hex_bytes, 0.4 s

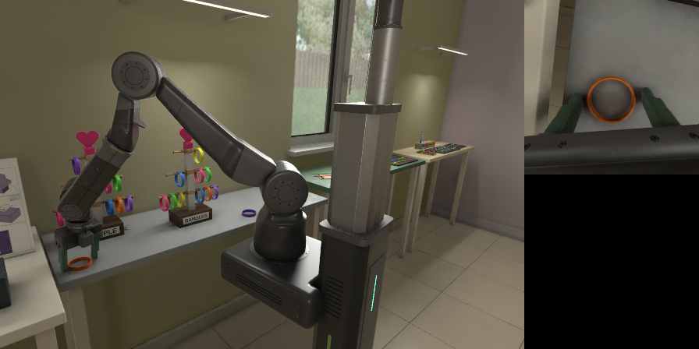R -520 506 823, -18 98 12, 55 0 83, 76. Base. Camera 522, 1 27 96, 100 -3 0

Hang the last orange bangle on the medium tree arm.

8008008008008008005B7800800800
